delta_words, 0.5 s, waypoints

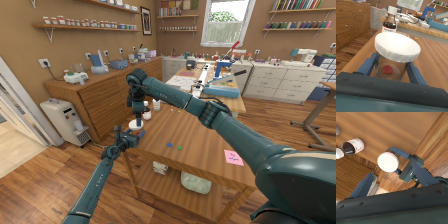R -150 332 465, -18 96 23, 25 28 -93, 97. L -180 467 502, 32 21 93, 95 0 -32, 70. Camera 1311, 0 56 83, 100 0 0

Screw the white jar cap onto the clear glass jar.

R right 0 tipaway 0 L left 30 down 1 away 35 tipaway 0 close 16
